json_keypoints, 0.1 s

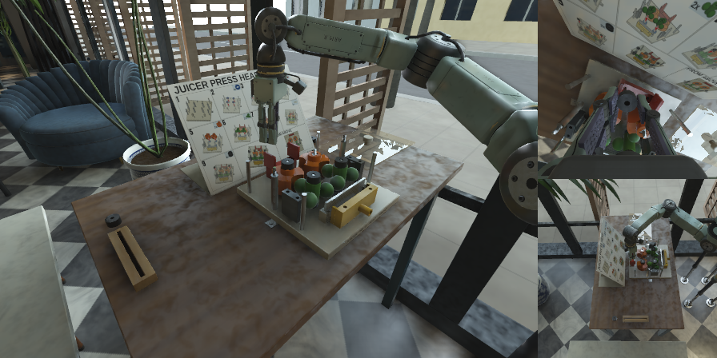R 756 51 147, 1 0 -100, 41 -91 0, 29. Base. Camera 272 478 422, 64 -55 -54, -66 -75 -1
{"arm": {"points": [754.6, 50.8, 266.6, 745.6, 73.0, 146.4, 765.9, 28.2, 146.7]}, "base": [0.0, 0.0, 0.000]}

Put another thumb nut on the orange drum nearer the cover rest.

{"arm": {"points": [736.3, 24.0, 269.4, 727.1, 41.8, 149.4, 745.2, 6.2, 149.4]}}
